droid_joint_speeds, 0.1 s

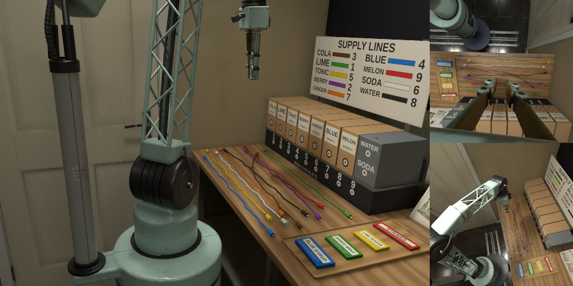R joints 46 6 99 -2 73 52, 437 -431 479, 0 -5 -100, 99 -12 1, 27. Torso joints 79. Base. Camera -791 156 638, 89 -32 -32, -33 -94 2

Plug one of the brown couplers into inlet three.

[0.00, -0.01, 0.01, 0.00, 0.00, 0.00, 0.85, -0.087, 0.000, 0.000, 0.00]
